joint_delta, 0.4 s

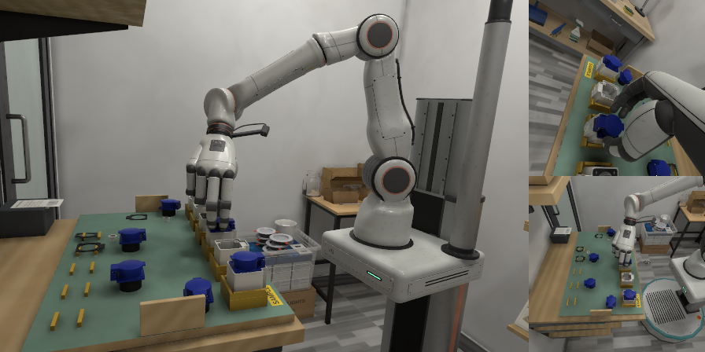R joints 28 6 116 22 75 -134, 508 -86 113, 4 -1 -100, 47 88 1, 51, tips 21 31 177, 34 103 178, 9 103 178, -14 58 94, -30 56 84. Torso joints 471. Base. Camera 829 684 380, -48 -85 -19, -87 48 5

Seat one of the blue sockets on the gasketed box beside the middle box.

R499501500501499500488t500507500i500494500m500494500r500500500l500500500 B500500500
